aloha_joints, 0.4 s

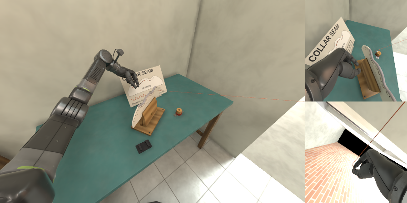R joints 111 60 -120 54 16 -49 8, 587 -772 322, -10 -99 -10, 99 -10 -3, 0, tips 15 40 124, 16 53 126, 7 44 70, -9 40 63, -22 39 57. L joints 79 32 -34 47 79 -88 11, 644 262 226, -30 -56 -77, -95 19 23, 1, tips 15 -35 124, 16 -58 126, 6 -44 75, -10 -40 66, -21 -39 59. Torso joints 241. Base. Head 14 35. Camera 123 20 578, 73 20 -65, 25 -97 -2
[1.382, 0.553, -0.587, 0.814, 1.384, -1.540, 0.186, 0.01, 0.015, -0.035, 0.124, 0.016, -0.058, 0.126, 0.006, -0.044, 0.075, -0.010, -0.040, 0.066, -0.021, -0.039, 0.059, 1.937, 1.054, -2.086, 0.937, 0.279, -0.849, 0.136, 0.00, 0.015, 0.040, 0.124, 0.016, 0.053, 0.126, 0.007, 0.044, 0.070, -0.009, 0.040, 0.063, -0.022, 0.039, 0.057, 0.241, 0.000, 0.000, 0.000, 0.249, 0.618]

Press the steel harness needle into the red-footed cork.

[1.381, 0.554, -0.586, 0.815, 1.385, -1.540, 0.185, 0.01, 0.015, -0.034, 0.125, 0.016, -0.058, 0.126, 0.006, -0.044, 0.075, -0.010, -0.040, 0.066, -0.021, -0.039, 0.059, 1.937, 1.054, -2.085, 0.937, 0.279, -0.849, 0.136, 0.00, 0.015, 0.043, 0.123, 0.016, 0.051, 0.125, 0.007, 0.044, 0.070, -0.010, 0.040, 0.063, -0.021, 0.039, 0.057, 0.241, 0.000, 0.000, 0.000, 0.248, 0.618]
